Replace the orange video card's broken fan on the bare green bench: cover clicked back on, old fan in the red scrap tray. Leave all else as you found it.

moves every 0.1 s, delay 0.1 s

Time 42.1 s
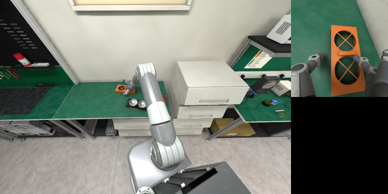C551 R437707447444579524523488596087t500436676i530625657m500546678r470624657e494584361

R499485516497497501500m500510503
R501492531498495501500t500494500m500527501
R502500529499495500500m500530498
R502501519m500524497
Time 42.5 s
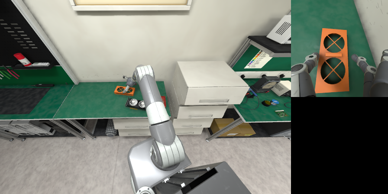C551 R437702455442580518518491598107t500424676i530625657m500555681r470624657e493589362

R501499509
R500499503500500500500
Rm500503499
hold
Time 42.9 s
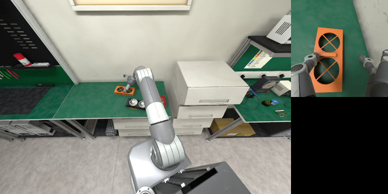C551 R437702458442580516516492598125t500424676i530625657m500572679r470624657e493595364

hold
hold
hold
R498501496t500501500
R497501492
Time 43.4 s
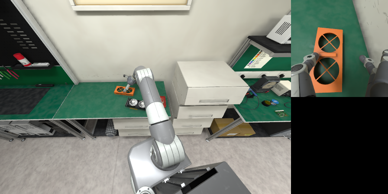C551 R437702458442580517517492598127t500423676i530625657m500574678r470624657e493595364

R494501486500499500500
R493501482e495486494
R493501484e495488495
R495501489e497492496
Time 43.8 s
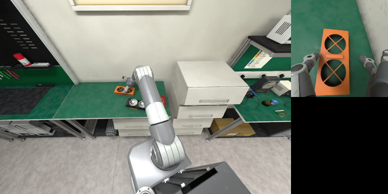C551 R435703452442580516516491598126t500424676i530625657m500574678r470624657e491591362

hold
hold
hold
hold
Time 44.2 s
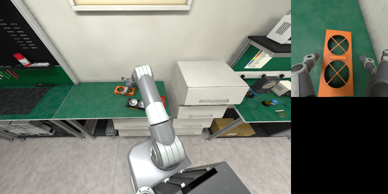C551 R434703450442580516516492598126t500424676i530625657m500574678r470624657e491589361

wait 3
R500504500t500502501m500497501r500500501
R499509500t500506501i500497502m500490501r500498502
R499514500t500502501i500499500m500496501r500499501
R500517500t500506501i500496503m500490501r500496504
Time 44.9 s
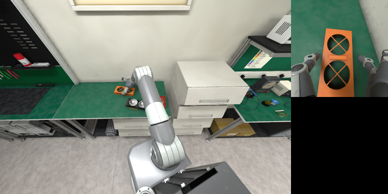C551 R433706450442580516516492598118t500427676i530623658m500569679r470624658e491590362

R500514500t500502499i500502498m500499499r500501499
R500509500
R500504500t500502499i500503498
Rt500505500i500499501m500490500r500501499
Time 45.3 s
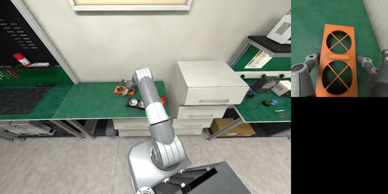C551 R434711450442580516516492598113t500430676i530623657m500566678r470621660e491594363

Rt500501500i500501500m500501500r500503497
Rt500503500m500497500r500505496
Rt500501500i500501499m500497500
Rt500509501i500496504m500483500r500502498
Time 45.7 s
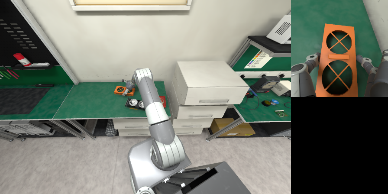C551 R434711450442580516516492598108t500432676i530625657m500563678r470621661e491595363

Rt500518501i500493506m500470498r500497502
Rt500526500i500493506m500463495r500493505
Ri500492506r500493505
Rt500528498i500492506m500462494r500496503
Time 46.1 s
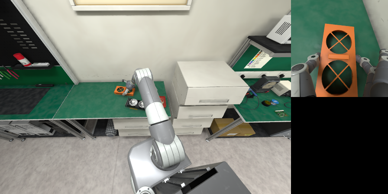C551 R434711450442580516516492598099t500434676i530618662m500557678r470613667e491595363

Rt500525499i500492506m500465495r500499501
Rt500522499i500492505m500469496r500501500
Rt500519500i500492505m500472497
Rt500517500i500492505m500475498
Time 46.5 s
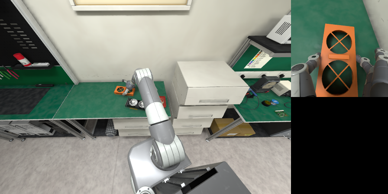C551 R434711450442580516516492598099t500435676i530608669m500557678r470608670e491595363

R500499500t500515500i500492505m500478498r500497501
R500495500t500514500m500480498r500496502
R500487500i500497501r500495503
R500474500t500513500i500499500m500481499r500493504
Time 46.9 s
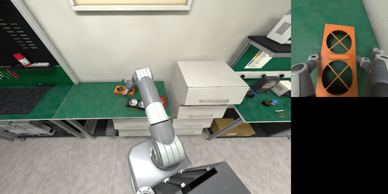C551 R434710450442580516516492598100t500434676i530600675m500558678r470605671e491594363

R501464498i500499500r500494503
R508462489i500497501r500496502
R517466480500500500500
R526479471500501500500t500514500i500496501m500478498r500497501
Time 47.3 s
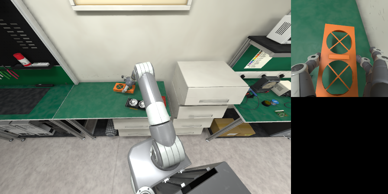C551 R436695447442580517516491598100t500435676i530597675m500558678r470599675e492582359

R532493464500501500500t500520500i500499500m500469497r500498500e519465485
R534500461499501500500t500526499m500461494r500498501
R534501460499502500500t500527499m500460494r500498501
R534501460i500500501
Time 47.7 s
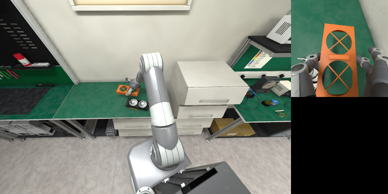C551 R450691431443580519519491598099t500435676i530595676m500557678r470597675e500566352

R534501461499501500500
R533501461499502500500
R533501461
R533502461499501500500
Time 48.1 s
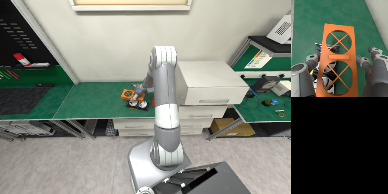C551 R465692413443580521522490597099t500435676i530596676m500557678r470595676e512556346

R530505465
R520515477499501500500e512502502
R509524490e506513513
R502524498e503516515
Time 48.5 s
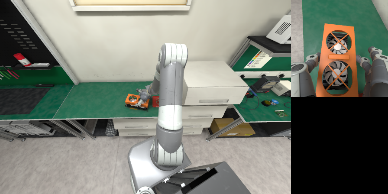C551 R475697401443580521524491597099t500435676i530595677m500557678r470595676e520552343

R500516500e502512510
R500507499e501506505
Re500502501
hold
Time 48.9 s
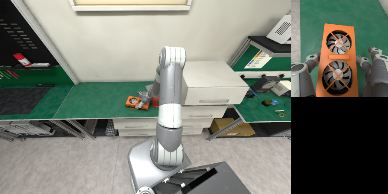C551 R476703400443580521523491597099t500435676i530595677m500557678r470595676e522557347

hold
hold
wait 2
R500501501
R500502501
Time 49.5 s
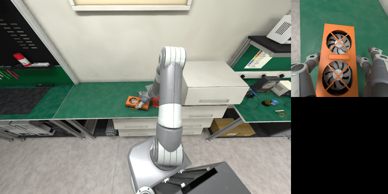C551 R476703400443580521524491597099t500435676i530595677m500557678r470595676e522557347

R500504501
R500505500
R500505500
R500504500
